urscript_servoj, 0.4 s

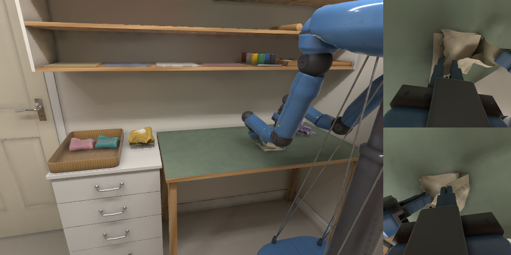R joints -24 19 91 6 -98 26, 536 13 89, 14 17 -97, 0 -98 -18, 2. L joints 3 10 86 36 -97 0, 498 108 30, -1 -58 -81, -2 -81 58, 18. Torso joints 701. Base. Camera -646 844 620, 91 -20 -36, -21 -98 2
servoj([-0.4213, 0.3326, 1.5831, 0.1023, -1.7105, 0.4583]) # right
rq_move(250) # right
servoj([0.0533, 0.1797, 1.4951, 0.6261, -1.6953, -0.0006]) # left
rq_move(207) # left
set_torso([0.701])
set_base([0.000, 0.000, 0.0000])

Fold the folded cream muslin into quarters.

rq_move(247) # right
servoj([0.0710, 0.1802, 1.4969, 0.6266, -1.7074, -0.0133]) # left
